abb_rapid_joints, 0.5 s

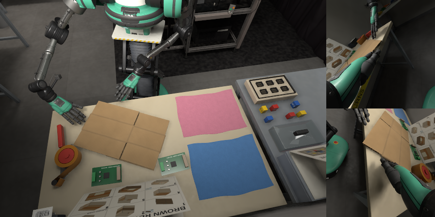R joints 25 45 -26 77 73 -73 -67, 464 -321 813, -5 -17 -98, 33 93 -18, 28, tips 56 104 74, 27 140 101, 4 153 102, -18 145 97, -39 121 88. L joints -28 10 -36 118 -13 -41 4, 262 -32 787, 15 -9 -98, -82 55 -18, 28, tips 56 -104 74, 27 -144 97, 4 -151 106, -18 -145 98, -40 -121 88. Torso joints 340. Base. Camera 898 269 1711, -51 -7 -86, -14 99 0
T_ROB_R: MoveAbsJ [24.7,44.5,-26.0,77.2,73.3,-72.7,-67.0], vmax, fine, tool0;
T_ROB_R: g_MoveTo 28.1;
T_ROB_R: Set_thumb [56.1,103.8,74.4];
T_ROB_R: Set_index [26.6,140.4,100.9];
T_ROB_R: Set_middle [4.1,153.4,101.6];
T_ROB_R: Set_ring [-17.6,145.2,97.1];
T_ROB_R: Set_little [-39.4,120.5,88.3];
T_ROB_L: MoveAbsJ [-27.6,10.3,-36.4,118.4,-13.4,-41.2,4.4], vmax, fine, tool0;
T_ROB_L: g_MoveTo 28.1;
T_ROB_L: Set_thumb [55.9,-104.1,74.1];
T_ROB_L: Set_index [27.0,-143.6,96.9];
T_ROB_L: Set_middle [4.3,-150.6,105.6];
T_ROB_L: Set_ring [-17.7,-144.8,97.6];
T_ROB_L: Set_little [-39.6,-120.6,88.2];
Set_torso [340.2];
Set_base [0.0,0.0,0.0];

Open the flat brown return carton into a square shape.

T_ROB_R: MoveAbsJ [24.7,44.6,-26.0,77.3,73.3,-72.8,-66.9], vmax, fine, tool0;
T_ROB_R: g_MoveTo 28.0;
T_ROB_R: Set_thumb [56.1,104.1,74.6];
T_ROB_R: Set_index [27.1,143.1,97.1];
T_ROB_R: Set_middle [4.2,153.5,101.3];
T_ROB_R: Set_little [-39.5,122.4,85.5];
T_ROB_L: MoveAbsJ [-24.5,10.1,-38.5,114.1,-15.5,-39.6,8.3], vmax, fine, tool0;
T_ROB_L: g_MoveTo 28.3;
T_ROB_L: Set_thumb [55.3,-103.4,74.3];
T_ROB_L: Set_index [26.8,-143.4,97.3];
T_ROB_L: Set_middle [4.3,-153.6,101.4];
T_ROB_L: Set_ring [-17.3,-144.2,97.9];
T_ROB_L: Set_little [-40.2,-122.6,85.3];
